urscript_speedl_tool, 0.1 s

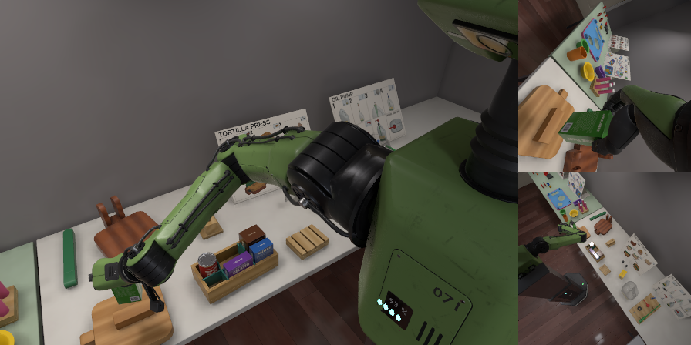R -347 666 505, -15 77 62, -98 -3 -20, 50, tips 16 13 125, 23 77 125, 6 77 125, -10 43 56. Base. Camera 1668, -2 59 81, 100 3 0

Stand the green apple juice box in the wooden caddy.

speedl(in_tool([-0.004, -0.002, 0.004, 0.00, 0.00, 0.00]), a=5)
rq_move(163)
set_thumb([0.000, 0.000, 0.000])
set_index([0.000, 0.000, 0.000])
set_middle([0.000, 0.000, 0.000])
set_ring([0.000, 0.000, 0.000])
set_base([-0.053, 0.001, -0.47])
